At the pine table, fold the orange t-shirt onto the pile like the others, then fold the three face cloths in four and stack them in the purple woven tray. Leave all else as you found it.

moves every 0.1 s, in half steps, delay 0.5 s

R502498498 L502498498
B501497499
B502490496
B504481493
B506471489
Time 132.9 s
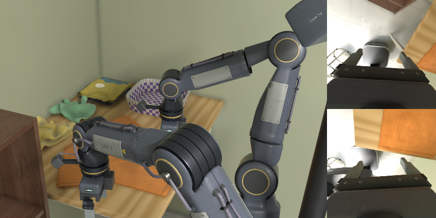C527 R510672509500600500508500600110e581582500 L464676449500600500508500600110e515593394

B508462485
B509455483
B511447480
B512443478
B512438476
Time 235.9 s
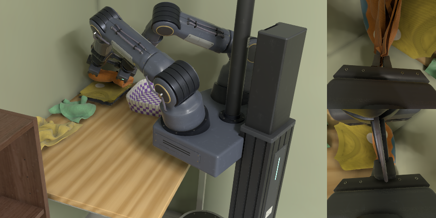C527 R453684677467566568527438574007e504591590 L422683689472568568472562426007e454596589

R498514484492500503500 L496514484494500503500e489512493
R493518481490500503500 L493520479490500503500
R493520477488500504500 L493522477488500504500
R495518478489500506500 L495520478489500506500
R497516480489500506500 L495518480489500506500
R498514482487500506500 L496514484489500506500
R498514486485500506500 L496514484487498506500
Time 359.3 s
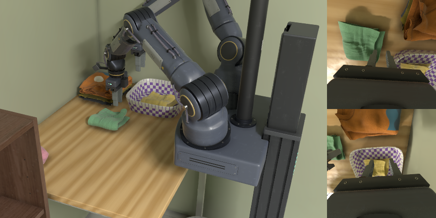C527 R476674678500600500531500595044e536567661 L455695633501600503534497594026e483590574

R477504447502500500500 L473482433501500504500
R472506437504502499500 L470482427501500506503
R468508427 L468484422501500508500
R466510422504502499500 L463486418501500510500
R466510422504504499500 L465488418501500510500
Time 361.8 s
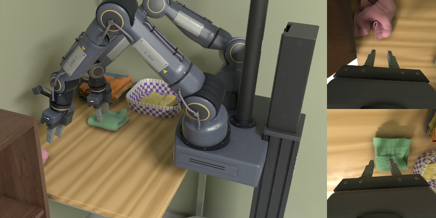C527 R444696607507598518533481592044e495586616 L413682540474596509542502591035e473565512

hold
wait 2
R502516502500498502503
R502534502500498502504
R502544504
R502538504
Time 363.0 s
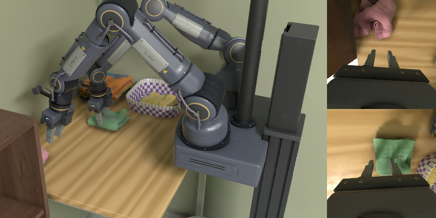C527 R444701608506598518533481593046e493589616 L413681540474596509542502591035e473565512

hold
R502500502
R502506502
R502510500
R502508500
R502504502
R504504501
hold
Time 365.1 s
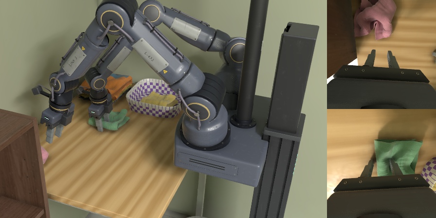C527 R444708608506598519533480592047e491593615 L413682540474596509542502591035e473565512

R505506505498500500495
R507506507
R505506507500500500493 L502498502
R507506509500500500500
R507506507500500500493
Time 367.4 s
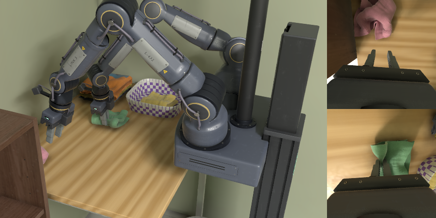C527 R446707612506598519533480592009e492591618 L413681540474596509542502591035e473565512

R508448513513500494500
R512438515515500494500
R514428516517500494500
R517426520517500494500
R517432524513500494500
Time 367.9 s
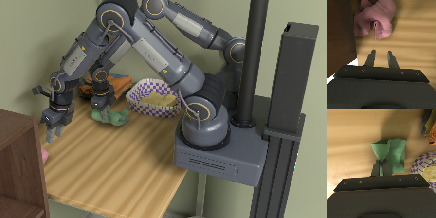C527 R447700614508597523533476591009e494587617 L413681540474596509542502591035e473565512

R526438529510500497500
R534444532508500497500
R543446537
R554450543
R560462547504500499500
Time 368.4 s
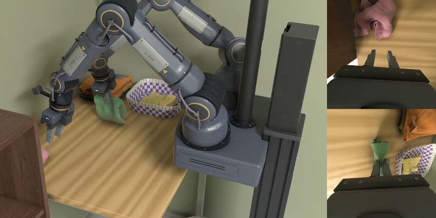C527 R449684618512593535531463588009e499578613 L413681540474596509542502591035e473565512

R561476549
R562486555504500498500
R566494560504500498500
R569498564504500498500
R572500569504500498500e541482537
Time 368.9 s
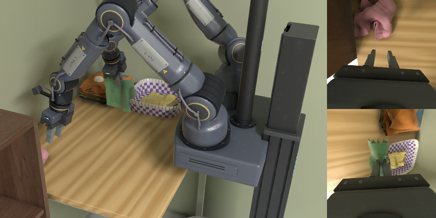C527 R461668628514591539530458586009e510565617 L413681540475596509542502591035e473565512

R574500571
R570498570504500499500
R561498565
R552500556
R543506553
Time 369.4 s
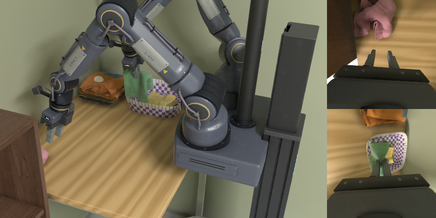C527 R476666643515590542530456585009e522556625 L413681540475596509542502591035e473565512

R537514550
R532524542
R527528537
R522526529
R514518518
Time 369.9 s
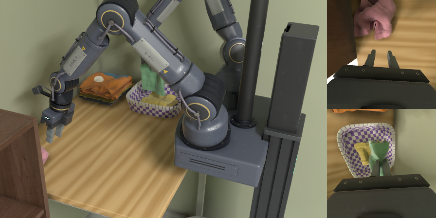C527 R494666662515589543529454584009e533552633 L413681541474596509542502591035e473565512

R507508509502500500500
hold
hold
hold
hold
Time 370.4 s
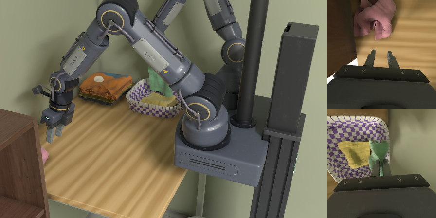C527 R501673673515589543529454584009e533554638 L413681541474596509542502591035e473565512

hold
R500498500
hold
hold
hold
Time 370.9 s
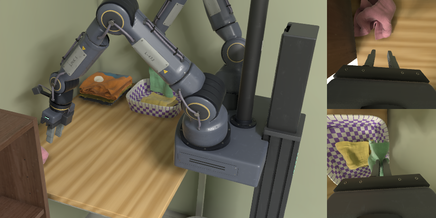C527 R502674674515589543529454584009e532555638 L413681541474596509542502591035e473565512

hold
hold
hold
hold
hold
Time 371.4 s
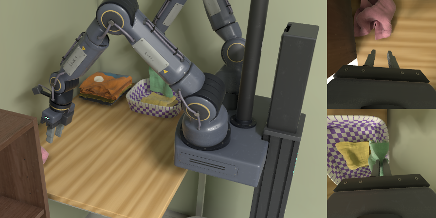C527 R501674674515589543529454584009e532555638 L413681541474596509542502591035e473565512

R505506507502502500500
R510512517
R511518521504500498500
R511522519
R507522511502502500500
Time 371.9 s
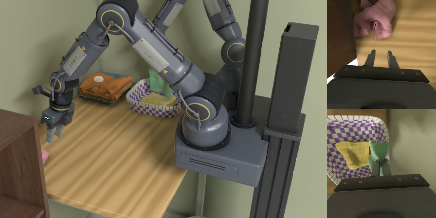C527 R501674674515589543529454584009e532555638 L413681541474596509542502591035e473565512

R502520504
R502518498
R501518496
R499514490
R493510481498500500500
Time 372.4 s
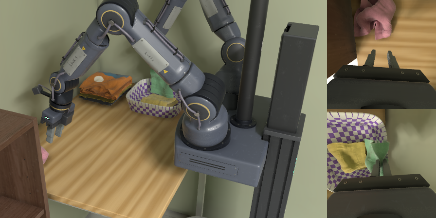C527 R503679678516588545530453583009e529557639 L413681541474596509542502591035e473565512

R490508469496500502500
R487508461496500502500
R487508459496500501500
R489508463494500501500
R490512469494500503500
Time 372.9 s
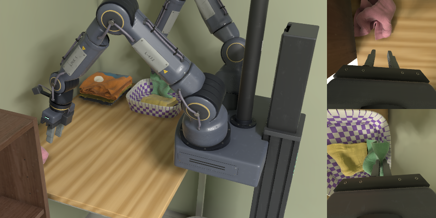C527 R503684677517588544530453583009e524560639 L413681541474596509542502591035e473565512

R490516471492500503500
R492520473492500503500
R493522477491500505500
R493522479489500506500
R495522480488500504500
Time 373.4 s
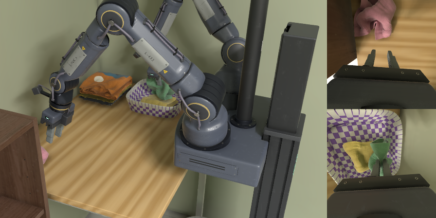C527 R499686667515590540531457585009e522561637 L413681541474596509542502591035e473565512

R496524484490500503500
R498524486489500506500
R498526486489500506500
R498524488489500506500
R499520492492500503500
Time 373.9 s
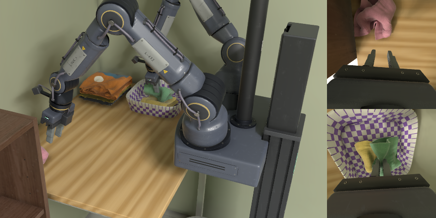C527 R497692660512594532532466588009e519564638 L413681541474596509542502591035e473565512

R499514494494500503500
hold
hold
R502502500498500500500
hold
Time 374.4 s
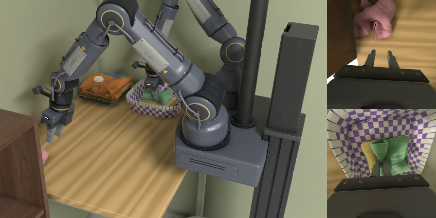C527 R496699657509597523533475591009e516568641 L413681541474596509542502591035e473565512

hold
hold
R502496498
R501494494
R499494492498498502500
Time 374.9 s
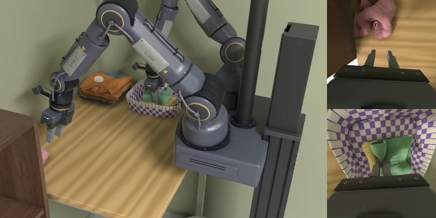C527 R496700656508597522533477591009e515569642 L413681541474596509542502591035e473565512

R499494490
R498498488
R498502486496500501500
R500504488
R501504492496500502500
R501504494
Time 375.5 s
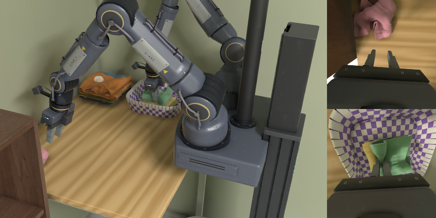C527 R495699655508597522533477592009e516568642 L413681541474596509542502591035e473565512

hold
hold
hold
R502500500498500500510
R500500498498500500513
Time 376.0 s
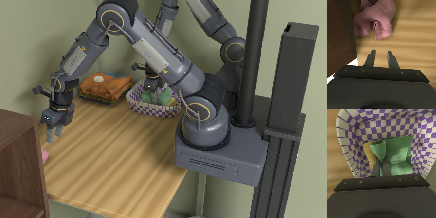C527 R495700652507598520533479592009e516568641 L413681541474596509542502591035e473565512

hold
R499498496498500500516
R501498496
R499498494500500500509
R499498490
R499498490498500500508
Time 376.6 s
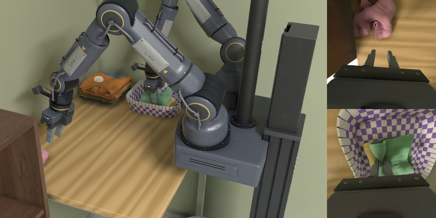C527 R494700652507598519533479592021e516568642 L413681541474596509542502591035e473565512

R499498490
R499496492498500502500
R499486492496500502500
R497472494494500503500
R496460497494500503500
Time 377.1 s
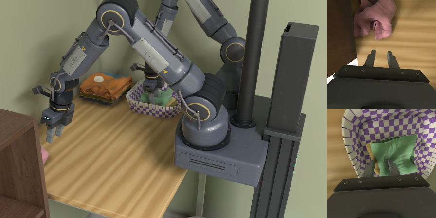C527 R494700650507598519533480592047e516568641 L413681541474596509542502591035e473565512

R496452499492500503497
R490446499490500503500
R482442500488500504495
R472438504487500506500
R470440504485500506500
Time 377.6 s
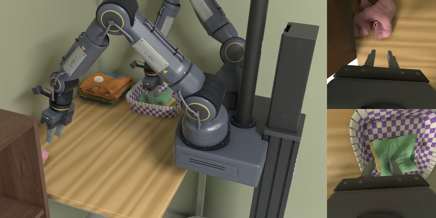C527 R493696649506599515533484593048e519566643 L413681541474596509542502591035e473565512

R474452503488500504497
R480464505492500503500
R490482501
R500494500498500500500
hold
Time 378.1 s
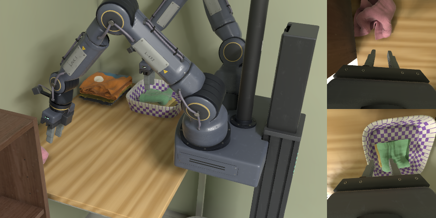C527 R488680649501600505533495594043e533560649 L413681541474596509542502591035e473565512

hold
hold
hold
R502500500
hold
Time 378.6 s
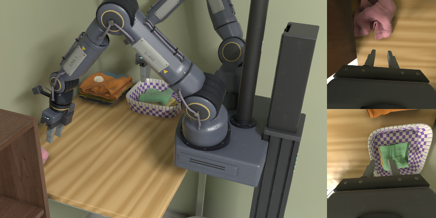C527 R484674650500600499533501594040e538558651 L413681541474596509542502591035e473565512

R502500500
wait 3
L504498501 B501501500
L509498505 B502503500
L511498509 B503505501
L514500512 B504507501
L518500514 B505509502
L522500517500502500500 B506511502
L523498519 B507512502
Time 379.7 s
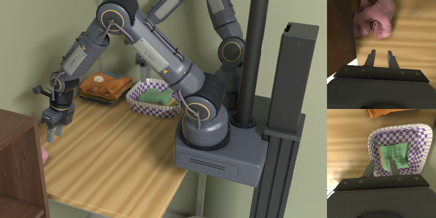C527 R484674650500600499533501594040e538559651 L413681541474596509542502591035e473565512

L523498521 B507512502
L525498523 B508513502
L527498523 B508513502
L527498523500502500500 B508513502
L525500521 B507512502
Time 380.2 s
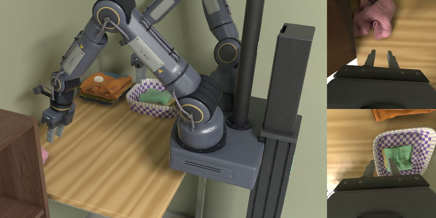C527 R479674646500600499533501594040e534559648 L413681541474596509542502591035e471563512

L523498519 B506511502
L518498516 B506509501
L518498516 B505508501
R502500500 L514500512 B504507501
L511498507 B503505501
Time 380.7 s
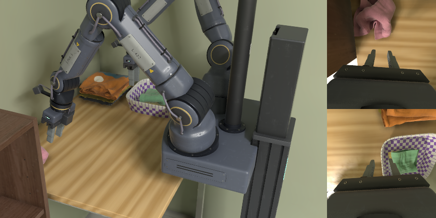C527 R472674640500600499532501595040e527559643 L414681541474596509542502591035e468561512

L506498503
hold
hold
hold
hold
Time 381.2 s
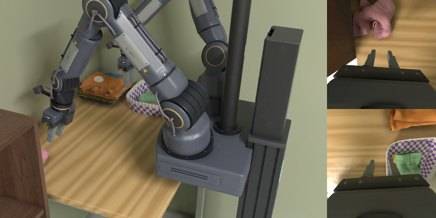C527 R467674636500600499532501595040e522559639 L413681541474596509541502591035e466560512

R497498494 L505498495500502500500
R490500487 L511498491498506500500
R481500476 L518496486496512499500
R472500469500502502500 L526496481496516497500
R463500460 L533494474496520497500
R458500453502502502500 L538494469494524497500
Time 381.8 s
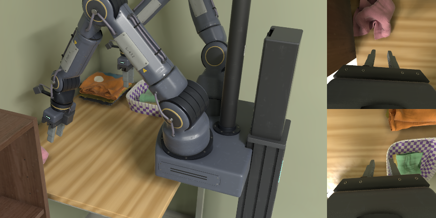C527 R467674636500600499532501595040e521559638 L414681541474596509541502591035e465560512

R453500448 L540494467492526497500
R448502444501502504497 L544496464492528497500
R446502438501502504500 L546496464491530495500
R445502436 L544494464491530495500
R445502436502502502500 L542494464492530497500
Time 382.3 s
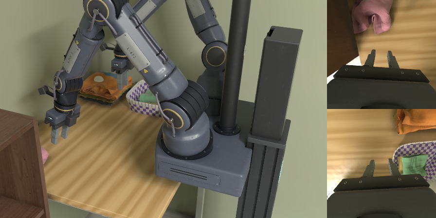C527 R462675630499600499532501595040e516560636 L418681538477597509550504586035e467558507

R447502436502502504500 L540496469494530497500
R452504438 L537498473494528497500
R454504439501502504500 L533498476494526497500
R458506441 L529498478496524497500
R460508437501502504500 L528500480496524497500
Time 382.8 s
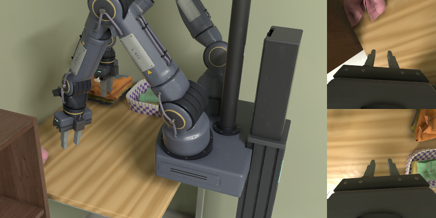C527 R446675613498600501534500594037e503564627 L431679527483598507574508567035e472554498

R455514429 L526500481496526499500
R452518426501502504500e458540455 L526500481496528499500
R451522420 L526500481496528499500
R451524416501502504500 L526500483496528497500
R451526416501502504500 L524500483496528497500
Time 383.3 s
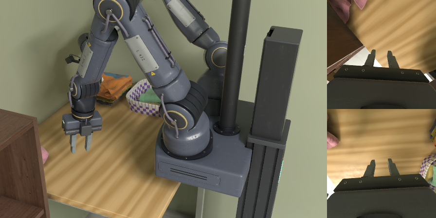C527 R432677596495600502536500593037e492569616 L440679520487599505589509545035e476552491

R451526418501502504500 L524502483496528499500
R454528421501502504500 L522502485496526499500
R456528423501502504497 L521500487498524498500
R460526428499502504500 L521500487498522496500
R465522436 L519500488498520498500
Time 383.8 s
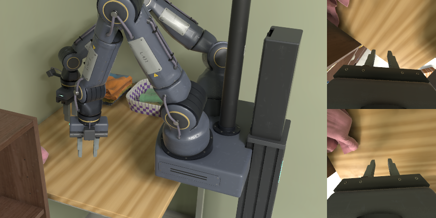C527 R419682574493600503537500593037e481580601 L447679515491599504598508520035e479552486

R469520448501500504500 L515500492498518498500
R476516457501500504500 L511500494498514498500
R484510470 L509500495498508500500
R492506483 L508500497498506500500
R497502492
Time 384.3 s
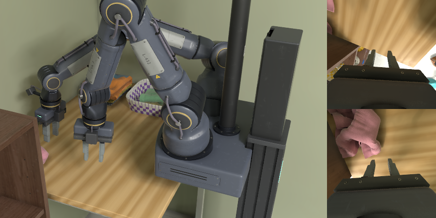C527 R406690553491599504539500592035e474597583 L452680510494600503600506495035e481552483

L502498502
hold
hold
hold
hold
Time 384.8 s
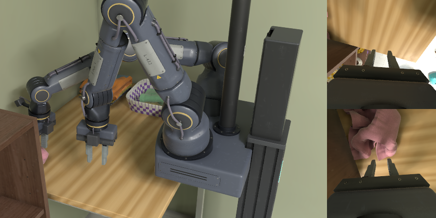C527 R400695542489599504540501592034e473611573 L455680508495600502598505484035e481551482

R502496504
L502500504
hold
R502498502
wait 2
R500514500502492502500
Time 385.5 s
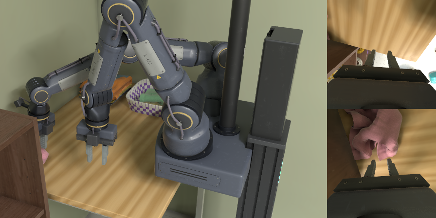C527 R399695541489599504540501592034e473612573 L455680508495600502598505483035e481551482

R498530500504482503500
R498540498506476503500
R498540498508474503500
R498538498506476503500
R496532501506478503500
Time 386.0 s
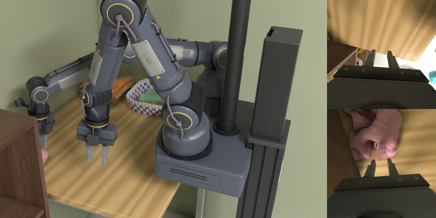C527 R399695542489599504539501592034e473612573 L455680509495600502598505483035e481552482

R500518502
R502506500
hold
hold
hold
